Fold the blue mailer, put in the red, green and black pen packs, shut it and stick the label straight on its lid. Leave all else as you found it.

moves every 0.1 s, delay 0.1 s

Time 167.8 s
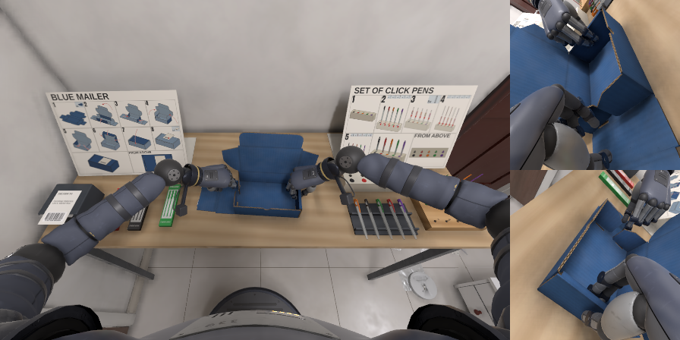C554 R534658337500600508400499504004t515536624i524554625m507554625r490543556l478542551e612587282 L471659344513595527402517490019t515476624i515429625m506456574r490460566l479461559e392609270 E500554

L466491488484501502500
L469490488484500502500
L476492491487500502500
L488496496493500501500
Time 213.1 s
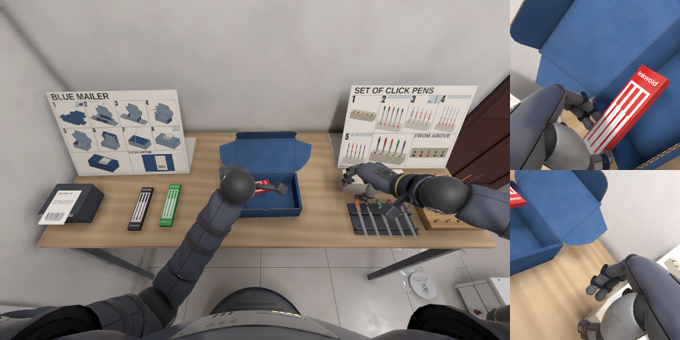C554 R569633328492598515456482588032t515523625i523570626m507570625r490540566l479539560e636560245 L486643332482598500498500400036t515478624i524425625m507429625r490457556l478458551e445632256 E500554

L529502502500511499500e498495518
L510501500500504499500
L500500500t502481495i499510498m500508497
Lt502485496i499508498m500506498
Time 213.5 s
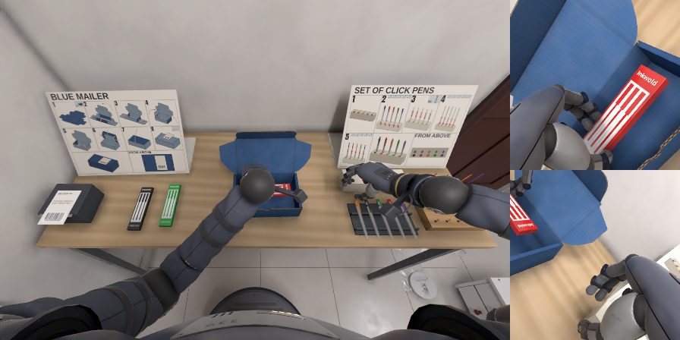C554 R569633328492598515456482588032t515523625i523570626m507570625r490540566l479539560e635560245 L499643333483598503481500402036t515477624i524425625m506429625r490457556l478458551e446630262 E500554

Lt502485497
Li499508499
L500509506500501500500
L501526516500503500500e500500498
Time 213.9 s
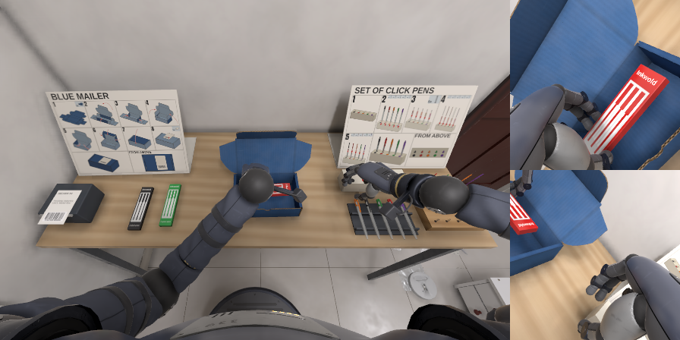C554 R569633328492598516456482588032t515523625i523570626m507570625r490540566l479539560e636560245 L499643333483599503481500402036t515478624i524425625m506429625r490457556l478458551e446630262 E500554

L501538518500503500500e501501494
L501541511t501483496i499509498m500507498e499503491
L500535503t501481495i499510498m500508498
L500525500t502478495i499511498m500509498
